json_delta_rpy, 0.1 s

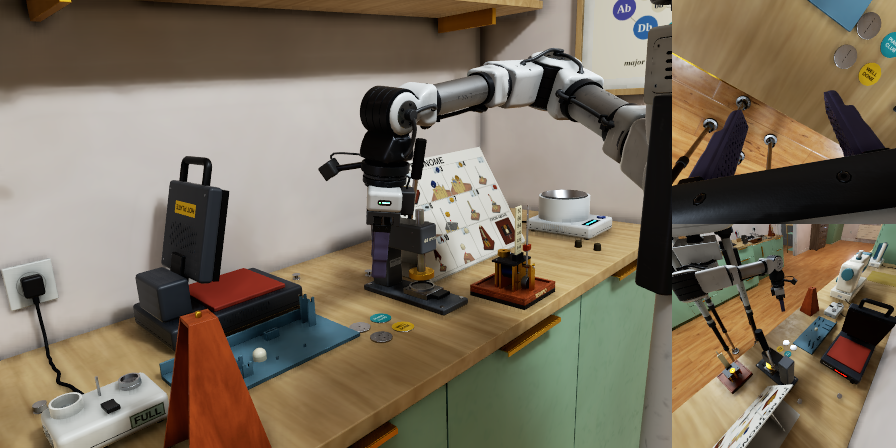R 482 331 195, 11 9 -99, 95 -31 8, 69. Camera -248 562 446, 95 -22 -24, -24 -97 -7

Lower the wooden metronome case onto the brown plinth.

{"arm": {"position": {"x": -10.0, "y": 24.8, "z": 2.1}, "rotation": {"roll": -0.9, "pitch": 0.3, "yaw": 3.5}}}
